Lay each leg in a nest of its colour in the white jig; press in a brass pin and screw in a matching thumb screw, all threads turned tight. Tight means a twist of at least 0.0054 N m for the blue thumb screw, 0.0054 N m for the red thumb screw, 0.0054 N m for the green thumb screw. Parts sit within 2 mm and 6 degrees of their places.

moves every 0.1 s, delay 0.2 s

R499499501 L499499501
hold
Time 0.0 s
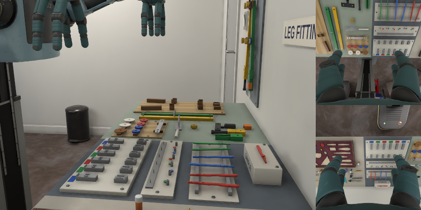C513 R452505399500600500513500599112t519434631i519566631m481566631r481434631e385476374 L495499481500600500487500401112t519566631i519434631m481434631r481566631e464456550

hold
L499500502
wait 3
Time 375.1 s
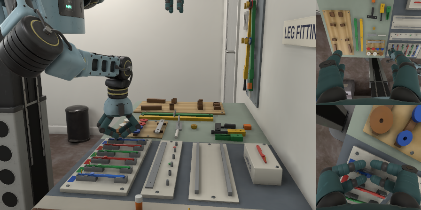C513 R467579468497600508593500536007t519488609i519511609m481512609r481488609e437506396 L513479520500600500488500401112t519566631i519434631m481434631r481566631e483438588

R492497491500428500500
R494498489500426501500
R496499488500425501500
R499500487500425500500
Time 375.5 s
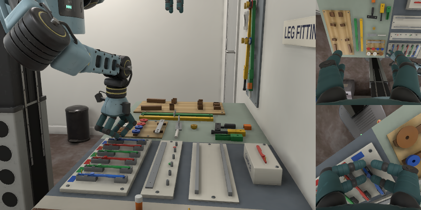C513 R464578465493600504546500589008t519488609i519512609m481512609r481488609e443501394 L513479520500600500488500401112t519566631i519434631m481434631r481566631e483438588

R501501488500425500500e518484501
R503502489499425500500e519483502
R505502490499429500500
R504501494499450500500
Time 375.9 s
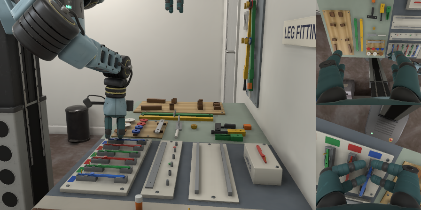C513 R464578461492600497460500592008t519488609i519512609m481512609r481488609e448496394 L513479520500600500488500401112t519566631i519434631m481434631r481566631e483438588

R502500497
R500500499500491500500
hold
hold
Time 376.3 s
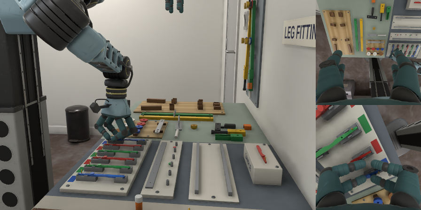C513 R466579459495600493419500558008t519488609i519512609m481512609r481488609e451493395 L513479520500600500488500401112t519566631i519434631m481434631r481566631e483438589

R499499500500500500500
hold
Rt500505500i500495500m500495500r500505500
hold
R500499501i500495500m500495500r500505500
Rt500504500i500495500m500495500r500505500
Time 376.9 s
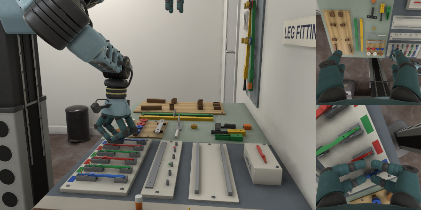C513 R466579459495600493418500557004t519490609i519510609m481510609r481490609e451493395 L513479520500600500488500401112t519566631i519434631m481434631r481566631e483438589

R498499502500513500500t500501500i500499499m500498499r500502499
R495500505500536500500t500502498i500497497m500496496r500504496
R493501508500557500500t500500499i500499498m500498497r500502497
R494500510500569500500
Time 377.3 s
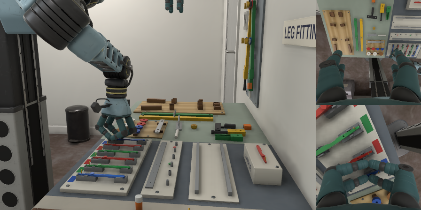C513 R466578459495600493423500563000t519494609i519507609m481508610r481492610e450494395 L513479520500600500488500401112t519566631i519434631m481434631r481566631e483438589

R495500511500574500500
R498500512500575500500e485514500
R500500512500575500500e486513501
R503500511500575500500
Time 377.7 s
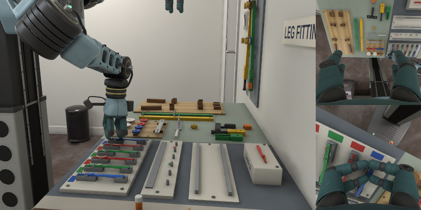C513 R464578463491600499491500600000t519493608i519507608m481508609r481492609e445500395 L513479520500600500488500401112t519566631i519434631m481434631r481566631e483438589

R505500510500575500500
R508500509500575500500r500502499
R507499506500561499500
R504500504500538499500t500498500i500502500m500500499r500499499
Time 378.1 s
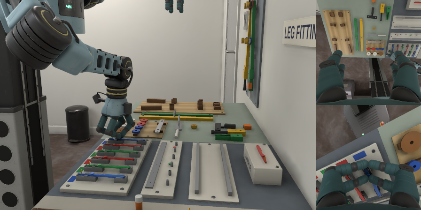C513 R465579466493600506571501571000t519493608i519507608m481508609r481492609e439505396 L513479520500600500488500401112t519566631i519434631m481434631r481566631e483438589

Rt500496500i500504500m500503500r500497500
Rt500495501i500505501m500504501r500496501
Rm500504501
R499499500
